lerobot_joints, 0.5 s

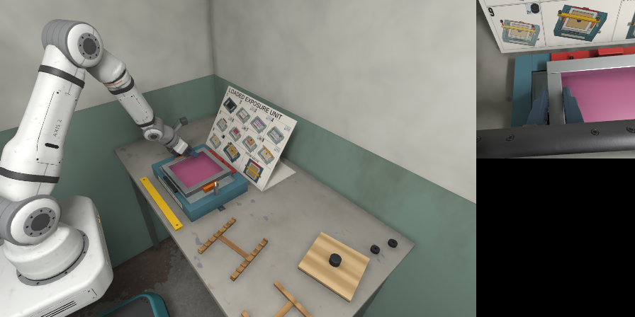R joints -35 37 120 -124 22 -31, 568 275 81, 63 7 -77, 12 -99 0, 20. Torso joints 532. Base. Camera 273 -589 735, 40 68 -61, 86 -52 -1
{"j1.pos": -35.1, "j2.pos": 37.0, "j3.pos": 119.9, "j4.pos": -124.4, "j5.pos": 21.7, "j6.pos": -31.1, "grip.pos": 18, "t1.pos": 531.9, "forward.pos": 0.0, "left.pos": 0.0, "turn_left.pos": 0.0}

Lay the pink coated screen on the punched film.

{"j1.pos": -35.1, "j2.pos": 36.0, "j3.pos": 119.9, "j4.pos": -120.0, "j5.pos": 20.4, "j6.pos": -35.6, "grip.pos": 0, "t1.pos": 531.3, "forward.pos": 0.1, "left.pos": 0.0, "turn_left.pos": 0.0}
